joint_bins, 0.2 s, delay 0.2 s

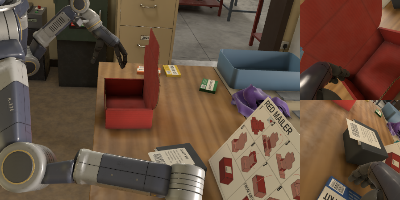R joints 70 50 -57 57 77 -88 -88, 459 -435 34, 0 0 -100, 47 88 0, 75, tips 15 3 124, 21 92 126, 4 95 125, -13 96 122, -28 96 106. L joints 61 19 -49 123 35 -99 -18, 411 222 152, 0 0 -100, -90 43 0, 96, tips 15 12 123, 21 -105 124, 4 -106 126, -13 -107 122, -28 -105 102. Torso joints 607. Base. Camera 191 -966 675, 28 83 -49, 96 -27 9

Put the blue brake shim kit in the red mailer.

127 127 128 126 128 129 126 140 129 132 128 128 133 128 128 134 128 128 130 128 128 130 128 128 128 128 128 128 128 128 255 128 128 128 128 128 128 128 128 128 128 128 128 128 128 128 128 128 128 128
